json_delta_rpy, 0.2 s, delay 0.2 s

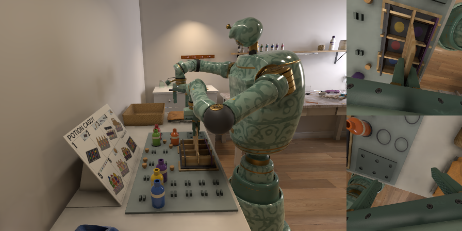R 414 -214 205, 0 0 -100, 57 -82 0, 110. L 361 118 138, 0 0 -100, -100 0 0, 4. Base. Camera 470 970 496, -1 -95 -30, -100 1 -3

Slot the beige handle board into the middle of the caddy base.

{"left": {"position": {"x": -0.1, "y": -0.3, "z": -4.8}, "grip": 0.00}}
